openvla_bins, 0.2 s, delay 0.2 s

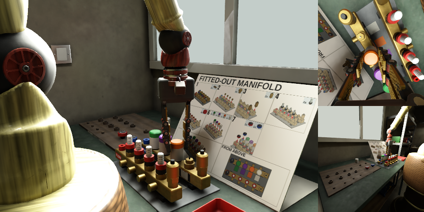R 49 100 719, 3 97 23, -99 5 -10, 36. Base. Camera 1215, -3 -97 -22

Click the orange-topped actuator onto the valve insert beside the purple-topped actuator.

128 128 128 128 128 128 90 128 128 128
